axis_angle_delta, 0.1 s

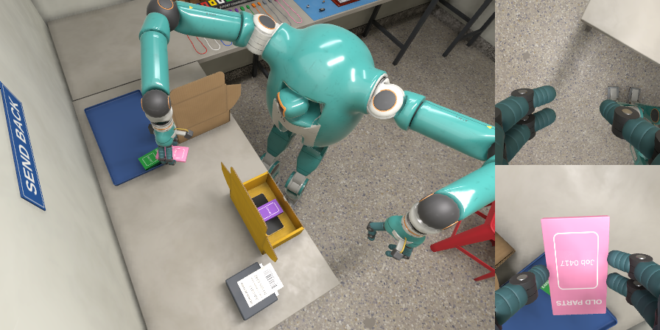R 515 -248 151, 1 -1 -100, 86 52 1, 52, tips 0 -35 145, 12 34 146, -12 34 146. L 393 432 191, 6 0 -100, -1 -100 0, 40, tips 0 29 145, 12 -28 147, -12 -28 146. Base. Camera 782 209 956, -41 -25 -88, -59 81 5

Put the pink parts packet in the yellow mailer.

right position: -3.4 3.7 -0.7; rotation: 0.08 -0.01 1.00 6.0; gripper: 3.7; thumb: 0.0 0.5 -0.1; index: 0.0 -0.5 -0.1; middle: 0.0 -0.5 -0.1
left position: 0.0 0.0 0.0; thumb: 0.0 0.0 0.0; index: 0.0 0.0 0.0; middle: 0.0 0.0 0.0
base: 0.0 0.0 0.0
